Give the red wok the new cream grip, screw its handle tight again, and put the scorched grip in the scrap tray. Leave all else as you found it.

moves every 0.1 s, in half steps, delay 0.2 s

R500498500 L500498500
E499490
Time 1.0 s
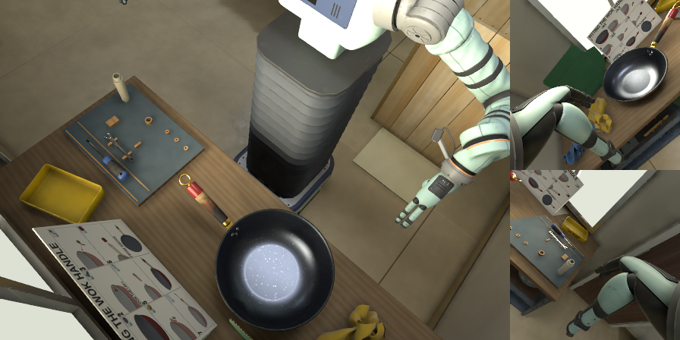C564 R428683486500600500433500426080t513490603i518589604m503590605e488668553 L604683325500600500567500574081t513510603i518411604m503411605e667667390

E498465
E496434
E495412
E495410
E496431
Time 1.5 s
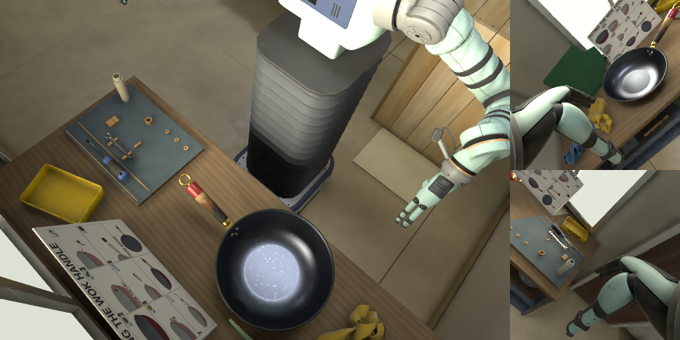C564 R428683486500600500433500426080t513490603i518589604m503590605e488668553 L604683325500600500567500574081t513510603i518411604m503411605e667667390

hold
hold
hold
hold
hold
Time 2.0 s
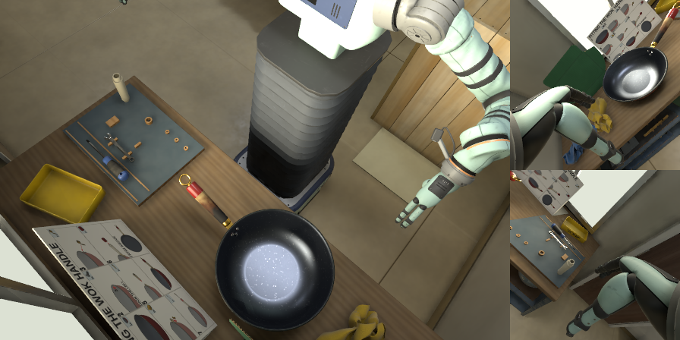C564 R428683486500600500433500426080t513490603i518589604m503590605e488668553 L604683325500600500567500574081t513510603i518411604m503411605e667667390

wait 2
B497498503
B487490513
B475481524
B465474533
B461471537
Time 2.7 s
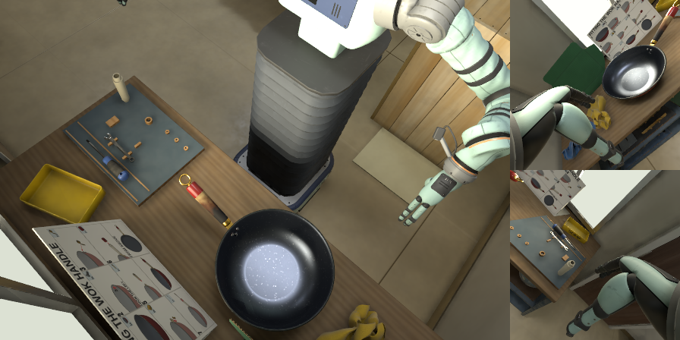C564 R427683485500600501436501423080t513490603i518589604m503590605e485668557 L609685331500600501564499577081t513510603i518411604m503411605e670667401

B464473535
B471479528
B483488516
hold
hold
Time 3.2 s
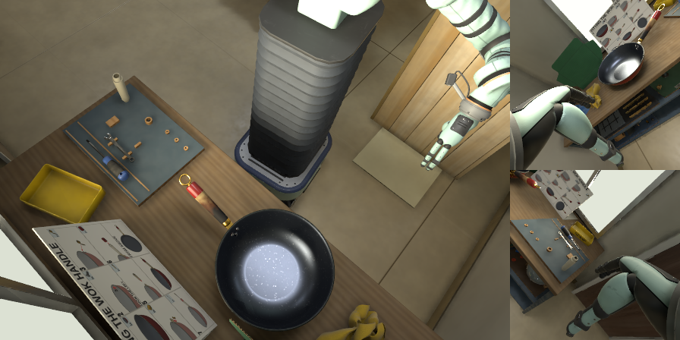C564 R426683497500600499445499417080t513490603i518589604m503590605e475668568 L624682363500600499555501583081t513510603i518411604m503411605e677667433

hold
hold
hold
hold
hold
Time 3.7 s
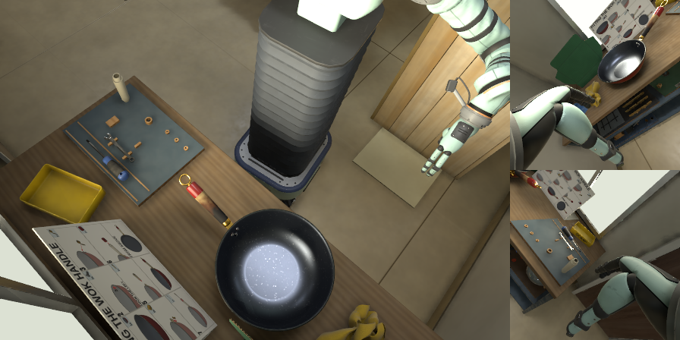C564 R426683493500600500445500417080t513490603i518589604m503590605e476668568 L625684359500600500555500583081t513510603i518411604m503411605e677667433

hold
hold
hold
R499498498
R494498495498498504500
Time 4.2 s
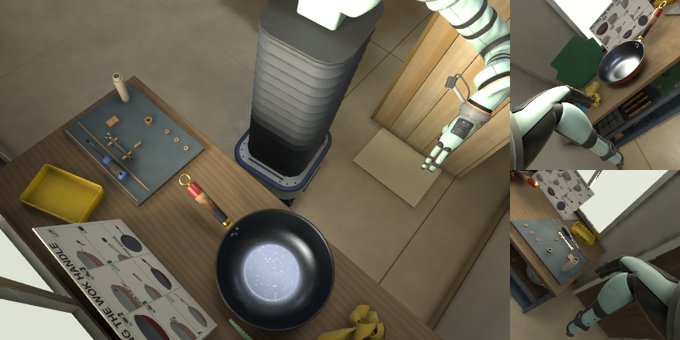C564 R426683493500600500445500417080t513490603i518589604m503590605e476668568 L624684360500600500555500583081t513510603i518411604m503411605e677667434

R484496485497496510500e491500494
R473494470495494516500e484496492
R463490458494492525500e481500484
R453486445492488533500e475502476
R445480434490484543500e471498474
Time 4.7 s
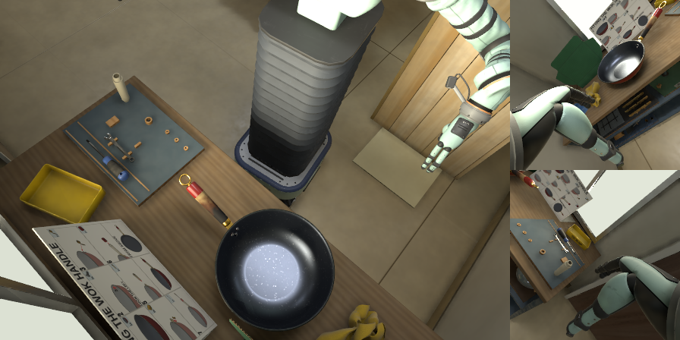C564 R420682487488599496449491414080t513490603i518589604m503590605e472668566 L624683360500600500555500583081t513510603i518411604m503411605e677667433

R439472426490480553500e467496472
R439460416491476564500e463496468
R442448406494472575500e459494463
R450434400495466586500e460490460
R465424394498460597500e460488457
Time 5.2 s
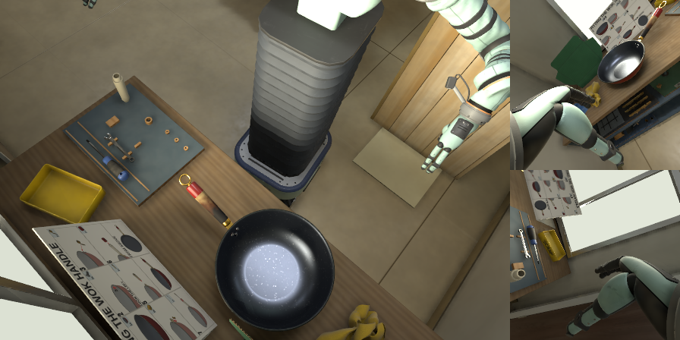C564 R403673465442579482480465408080t513489603i518589604m503590605e462666557 L624683360500600500555500583081t513510603i518411604m503411605e677667433

R486416388499456606500e459486453
R508414384499452611500e459488446
R530420380500450616500e459492436
R550432374498450614500
R570448367497448610500
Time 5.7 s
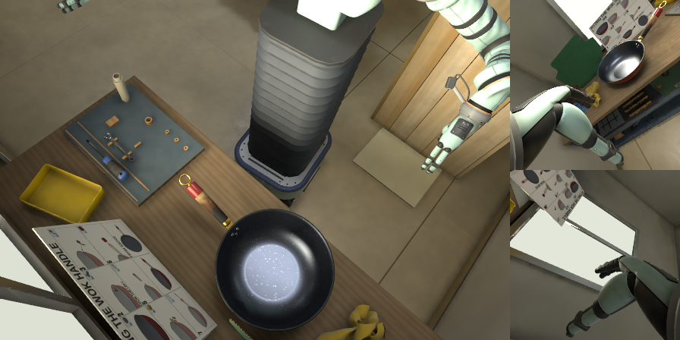C564 R400649433414501449550480415080t513489603i518589604m503590605e451662543 L624684360500600500555500583081t513510603i518411604m503411605e677667433

R587466359498446604500e466502382
R607482357502444599500e473498368
R622500360508442597500e479480363
R628516374514440595500e486462365
R624528392521440592500e492448370
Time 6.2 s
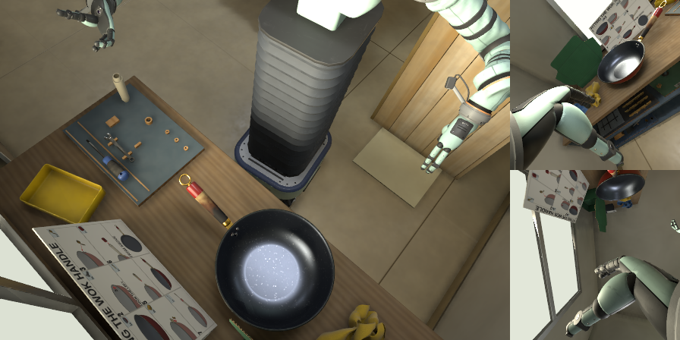C564 R431641391491442419572553454080t513489603i518589604m503590605e443662511 L624683360500600500555500583081t513510603i518411604m503411605e677667433

R612538413526444588500e498438378
R591538434530448583500e507430390
R565534453532456576500e514426402
R542526469532464569500e519428418
R523516480531472562500e521432429
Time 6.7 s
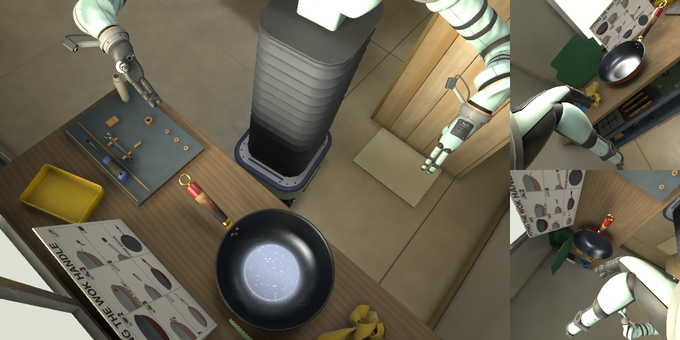C564 R457652372559479422528596495080t513489603i518589604m503590605e444646479 L624684360500600500555500583081t513510603i518411604m503411605e677667434

R507506490529478551500e523438440
R499498496524484542500e522446453
R494494499519490536500
R496492501514494525500
R497494502508498514500
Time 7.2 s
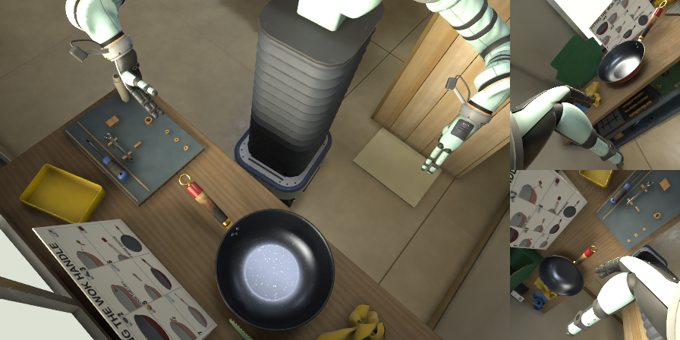C564 R460656369572527436481596519080t513489603i518589604m503590605e450630465 L624684360500600500555500583081t513510603i518411604m503411605e677667434

R498494504e504498492
R498496504501500502500
R500498503
hold
hold
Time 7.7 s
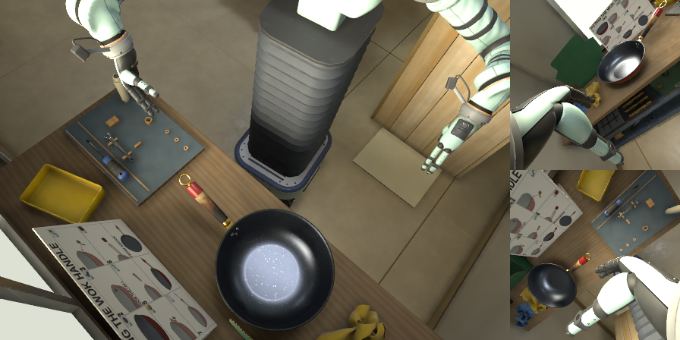C564 R459656369571535438474594523080t513489603i518589604m503590605e451628463 L624684360500600500555500583081t513510603i518411604m503411605e677667434

hold
R499496506
R500494507
hold
hold
hold
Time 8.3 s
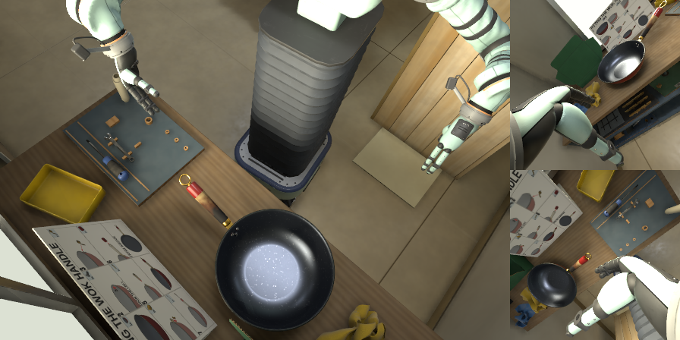C564 R459655369571534438474594523080t513489603i518589604m503590605e450628464 L624684360500600500555500583081t513510603i518411604m503411605e677667434

L482494499499506498500t500495501i500505501m500506500
L461490495495512496500t500489501i500511501m500511500
L434486489492520493500i500512501m500512500
L414484485491528492500t500487500i500512500m500512500
L404482482490532493500t500489500i500511500m500512500e467492417
L401482482490534493500t500488500i500511500m500512500e456494415
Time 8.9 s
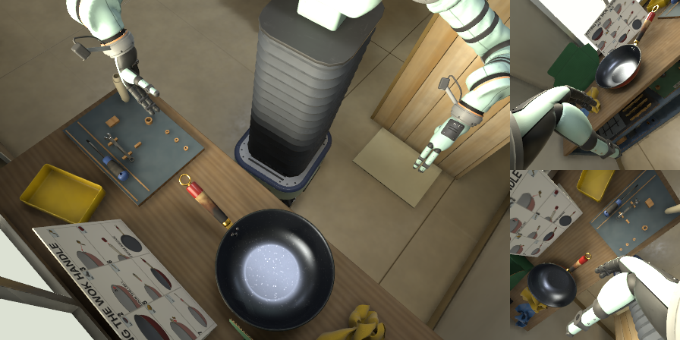C564 R459655370570534438474594523080t513489603i518589604m503590605e450628464 L614682357504600496565500576066t513500605i518422606m503421605e675664422

L400480483488534491500t500487500i500511500m500512500e451490415
L400480483487534492500t500488500i500511500m500511500e443490418
L400480483488534494500t501488498i500508499m500504499e435496421
R499496506 L400480483490532493500t500501500i500502500m500502500e425500424
L398482484490532493500t500499500i500501500m500502500e415502431
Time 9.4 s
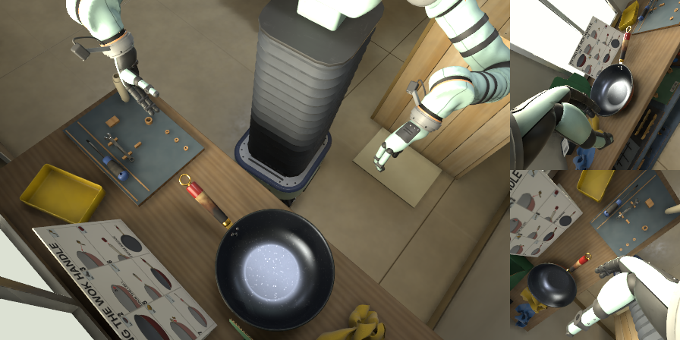C564 R459655369570535438474594523080t513489603i518589604m503590605e450628464 L587678351510598484585500552032t513483605i518439606m503439605e661661399

L398480484488534494500t501486496i500511497m500506498e413504441
L400480483488534494500t500499500i500501500m500502500e407504447
L400482483488534494500t501488497i500508498m500504499e401502452
L400480483488534491500t499507502i500495501m500498501e400498460
L400480483488534491500i500496501m500499501
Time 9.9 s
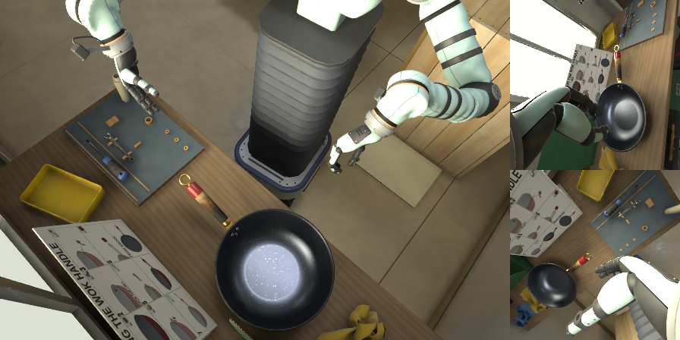C564 R459655370571534438474594523080t513489603i518589604m503590605e450628464 L560674344511595472597496524018t513475603i518446604m503443604e637661382

L400480483487534492500t499507502
L400482483488534494500
L401482485488534494500
L401482485487534492500
L400482483488534491500
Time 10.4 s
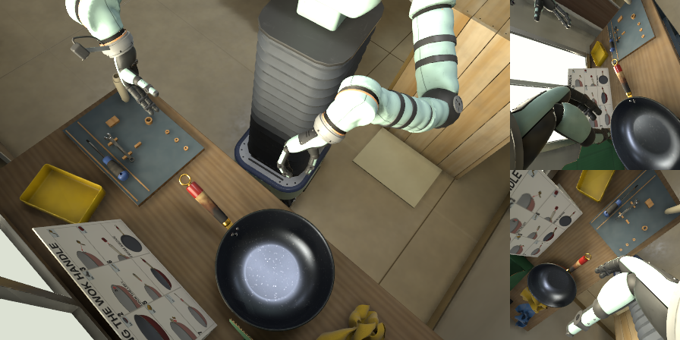C564 R459655370571534438474594523080t513489603i518589604m503590605e450628464 L532670338508591459599488494026t513480605i518442605m503441605e610657375

L400482483488534491500
L404482485488532494500
L409482486488530494500
L430484490489524496500
L454488495493518498500
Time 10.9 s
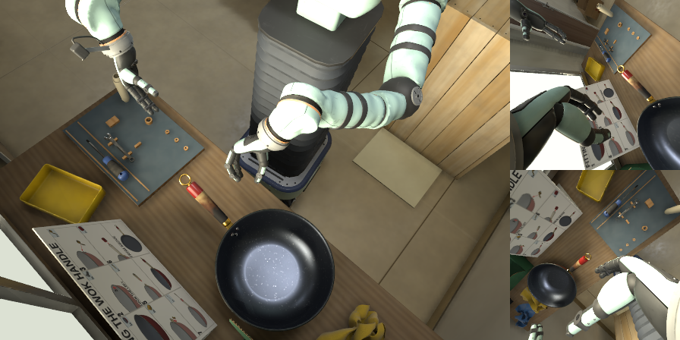C564 R459655370571534438474594523080t513489603i518589604m503590605e450628464 L505666332502586449591478466026t513480605i518441605m503441605e583645376

L479494498
L497496502
hold
hold
L501498502
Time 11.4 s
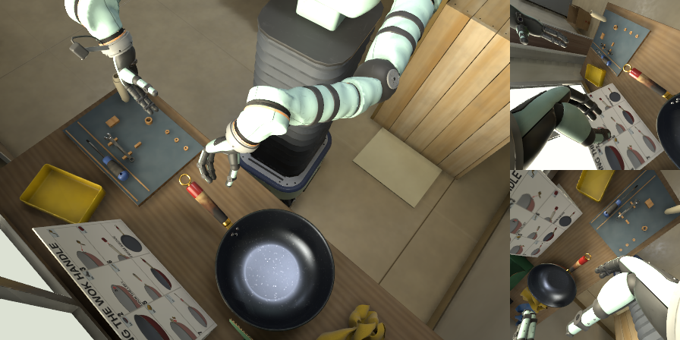C564 R459655370571534438474594523080t513489603i518589604m503590605e450628464 L496664330498584446587475457026t512480605i518441605m503441605e575640378

hold
R501500502 L502500503
R502506503e501508494 L502506503e492512503
R504516502e499516496 L503516500e491524502
R503526500e496524495 L503526500e493534498
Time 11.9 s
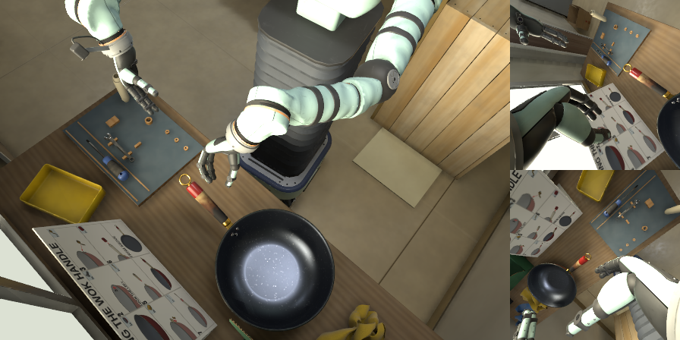C564 R459656370571534438474594523080t513489603i518589604m503590605e450629464 L496665330498584446587475457026t512480605i518441605m503441605e575642378

R501534502e495532496 L501534502e496540495
R501542502e493538498 L501542502e498546494
R501550502e493544498 L503548500e498550494
R502544503e492542496 L504544502e498548494
R504532502e494536495 L502534503e497540492
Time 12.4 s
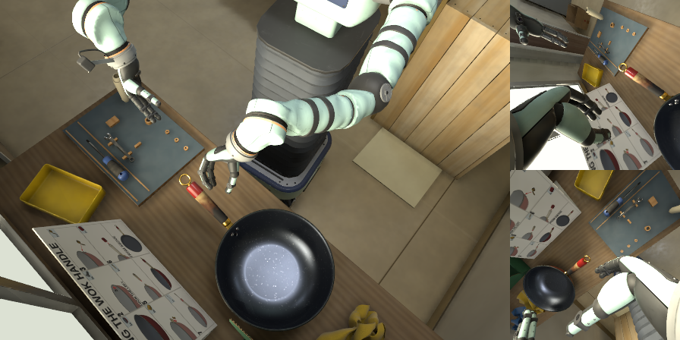C564 R459666369570534438474594523080t513489603i518589604m503590605e448638465 L496675330498584446587475457026t512480605i518441605m503441605e575654377

R504528502e494534495 L502530503e496538491
R502534503e492538496 L502532503e496542491
R502536503502500499500e491540494 L504534502e496544491
R501536502e492540493 L503536500e496544491
R501536502e491538494 L501538502502500499500e496542491
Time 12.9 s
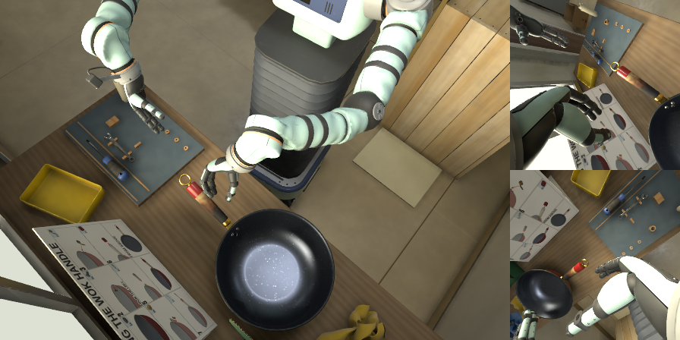C564 R459678369571534438475594523080t513489603i518589604m503590605e445649465 L496687330498584446587475457026t512480605i518441605m503441605e576667374

R501534502e489540496 L502536503e496542488
R502536503e489544496 L502536503e499546488
R504536502e489542496 L501536502e499546488
R504534502e488540494 L503534500e498546487
R501536502e488544494 L503536500e499548486
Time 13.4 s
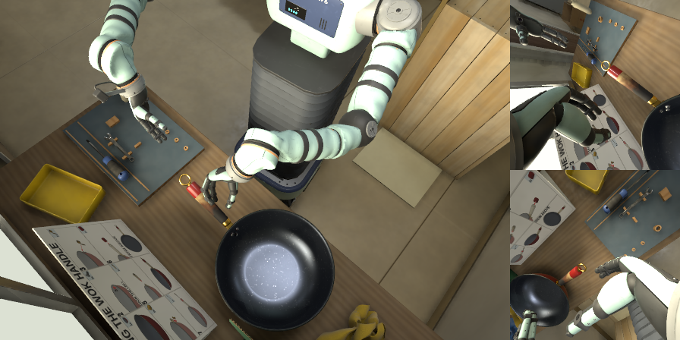C564 R459689369571534438475594524080t513489603i518589604m503590605e441660465 L496698330498584447587474457026t512480605i518441605m503441605e576680371

R501540502e488546494 L502538503e499548486
R503538500e488544494 L502536503e499546486
R501534502e488542494 L503534500e498546484
R502536503e486546495 L503538500e498548484
R502536503e486546495 L502538503e500546483
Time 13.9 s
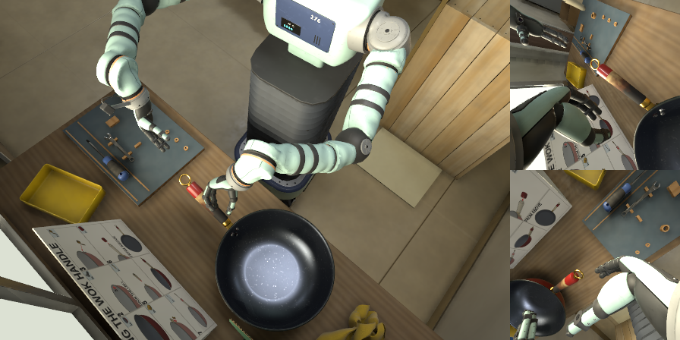C564 R459700369571534438475594524080t513489603i518589604m503590605e437671465 L496709330498584446586474457026t512480605i518441605m503441605e577693366

R502536503e488544494 L502534503e500544483
R502536503e488544494 L503534500e500544483
R504532502e487544492 L501534502e500542480
R504530502e485544494 L502532503e500542477
R502526503e485544494 L504526502e500540477
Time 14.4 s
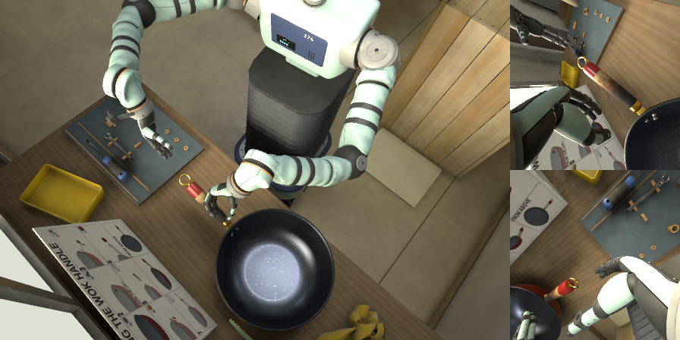C564 R459711369571535438475594524080t513489603i518589604m503590605e432683465 L496720329498584446587474457026t512480605i518441605m503441605e579706361

R502516503498500501500e487536492 L504518502498500501500e500530477
R502508503e492522493 L502506503e501512484
R502498503 L504496505e500498493
R505494504
hold
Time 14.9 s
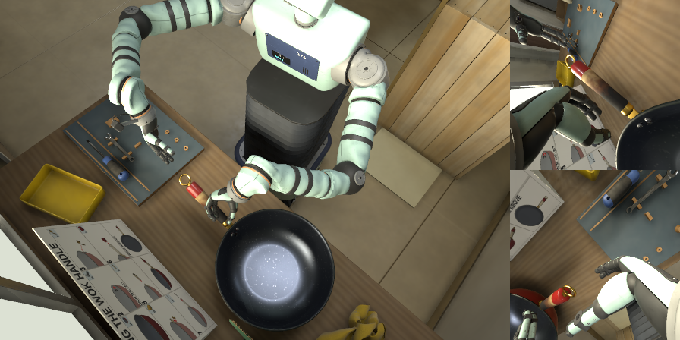C564 R459716369570535438474594523080t513489603i518589604m503590605e429690465 L496725330498584446587474457026t512480605i518441605m503441605e580711356

hold
hold
Rt500502501i500498501m500497500
R503502500t500508501i500492501m500492500 L503502500
R504504499t500511501i500488501m500488500 L503502500
